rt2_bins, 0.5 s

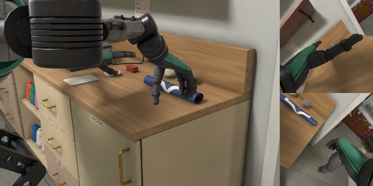R 471 -300 922, 0 -1 -100, 100 -1 0, 83, tips 15 -2 124, 21 96 125, 4 95 125, -12 96 122, -28 95 107. L 498 29 894, 52 -1 -85, -85 3 -52, 96, tips 123 -19 41, 27 -144 97, 4 -153 102, -17 -145 97, -39 -123 85. Base. Camera -61 -914 1232, 54 77 -35, 81 -58 -3

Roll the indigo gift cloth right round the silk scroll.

1 128 128 128 128 128 128 36 128 128 128 128 128 128 128 128 128 128 128 128 128 128 128 128 128 128 128 128 128 0 128 128 128 128 128 128 128 128 128 128 128 128 128 128 128 128 128 128
